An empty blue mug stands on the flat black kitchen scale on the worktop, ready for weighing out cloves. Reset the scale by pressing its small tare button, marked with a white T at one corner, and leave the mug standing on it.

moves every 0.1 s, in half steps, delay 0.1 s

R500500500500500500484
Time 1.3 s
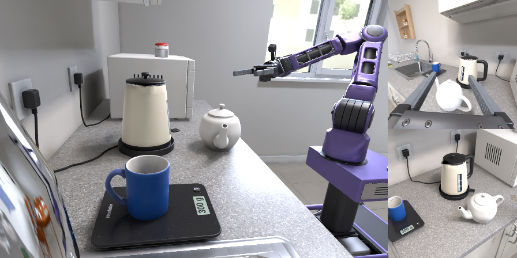C518 R547521468426507433434510575080e677486510

R491498491502500499500
R478494478506500495469
R461490455510498493500
R445490431513498491482
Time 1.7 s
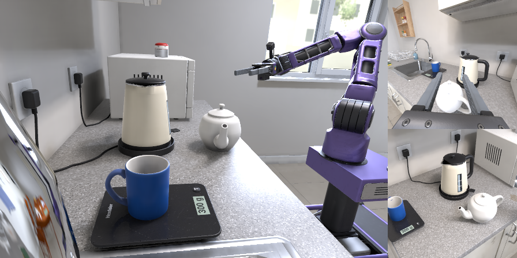C518 R543520463426512433434509575048e672482508

R440492416514498488500
R444496407514498488482
R450504402514498488500
R456510399516498487482
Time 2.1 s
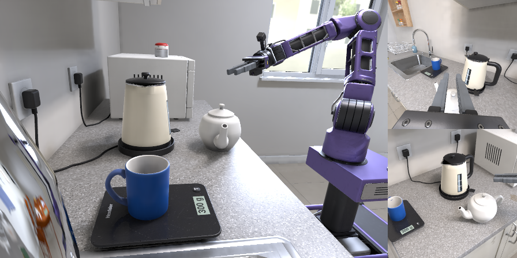C518 R530520443430526434433507574016e656472498

R459516397517498489500
R464522397515498490500e439468428
R469526399514498488500e443472419
R472530400514498488500
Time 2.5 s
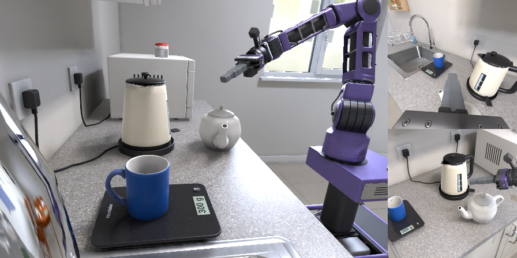C518 R522525421434541437432504573000e643464481

R474536399514498488500
R476542400514498488500
R480546403514498488500
R483552403514498488500
